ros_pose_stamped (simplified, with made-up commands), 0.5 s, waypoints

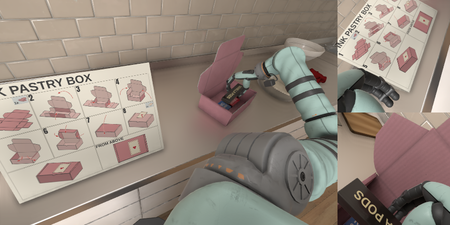R 138 -664 123, 1 1 -100, 99 -13 0, 32, tips 13 17 104, 18 61 105, 3 62 105. L 348 166 183, 0 -1 -100, -50 87 -1, 42, tips 12 -12 105, 17 -67 105, 3 -67 105. Base. Head -55 42. Camera 94 -70 498, 35 -61 -71, -82 -57 9
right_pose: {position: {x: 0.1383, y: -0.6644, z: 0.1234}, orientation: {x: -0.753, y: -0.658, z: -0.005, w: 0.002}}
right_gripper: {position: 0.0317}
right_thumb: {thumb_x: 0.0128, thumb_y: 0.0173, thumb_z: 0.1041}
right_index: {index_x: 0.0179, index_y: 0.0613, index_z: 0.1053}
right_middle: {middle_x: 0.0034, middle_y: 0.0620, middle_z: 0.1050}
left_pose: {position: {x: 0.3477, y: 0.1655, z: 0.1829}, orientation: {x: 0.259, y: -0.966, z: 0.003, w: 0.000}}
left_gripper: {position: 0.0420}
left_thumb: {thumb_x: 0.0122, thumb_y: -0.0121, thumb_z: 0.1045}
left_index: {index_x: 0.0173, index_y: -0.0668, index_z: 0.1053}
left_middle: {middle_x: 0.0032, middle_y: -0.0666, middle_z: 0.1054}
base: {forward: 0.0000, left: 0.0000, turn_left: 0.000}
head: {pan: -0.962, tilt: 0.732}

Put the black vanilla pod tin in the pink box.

right_pose: {position: {x: 0.1425, y: -0.7107, z: 0.1140}, orientation: {x: -0.777, y: -0.630, z: -0.001, w: -0.001}}
right_gripper: {position: 0.0167}
right_thumb: {thumb_x: 0.0137, thumb_y: 0.0281, thumb_z: 0.1022}
right_index: {index_x: 0.0176, index_y: 0.0541, index_z: 0.1040}
right_middle: {middle_x: 0.0035, middle_y: 0.0590, middle_z: 0.1042}
left_pose: {position: {x: 0.3481, y: 0.1653, z: 0.1830}, orientation: {x: 0.259, y: -0.966, z: 0.003, w: 0.001}}
left_gripper: {position: 0.0423}
left_thumb: {thumb_x: 0.0124, thumb_y: -0.0119, thumb_z: 0.1045}
left_index: {index_x: 0.0173, index_y: -0.0670, index_z: 0.1053}
left_middle: {middle_x: 0.0032, middle_y: -0.0668, middle_z: 0.1055}
base: {forward: 0.0001, left: 0.0000, turn_left: 0.000}
